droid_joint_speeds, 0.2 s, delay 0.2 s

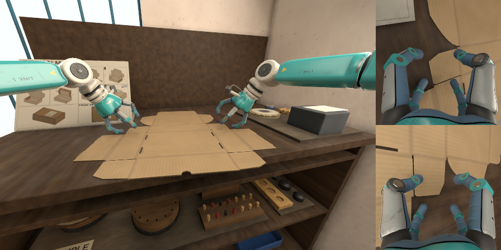R joints 69 40 -53 54 -89 57 -125, 685 -208 34, 36 47 -81, 80 -60 1, 72, tips 0 -43 123, 43 0 123, 0 43 123, -40 0 123. L joints 64 37 -45 63 -104 61 -21, 669 180 32, 38 -44 -81, 54 -61 58, 68, tips 0 43 123, 42 0 123, 0 -39 122, -43 0 123. Torso joints 334. Base. Head -5 21. Camera 170 -7 204, 93 -7 -35, -8 -100 0

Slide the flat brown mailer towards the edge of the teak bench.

[-0.01, 0.03, 0.00, 0.06, -0.01, 0.00, 0.03, 0.43, 0.000, 0.000, 0.000, 0.000, 0.000, 0.000, 0.000, 0.000, 0.000, -0.007, 0.000, 0.005, 0.00, 0.00, 0.00, 0.01, 0.00, 0.00, 0.00, 0.39, 0.000, 0.000, 0.000, 0.000, 0.000, 0.000, 0.000, -0.011, 0.000, 0.000, 0.000, 0.000, 0.000, 0.000, 0.000, 0.00, 0.00, 0.00]
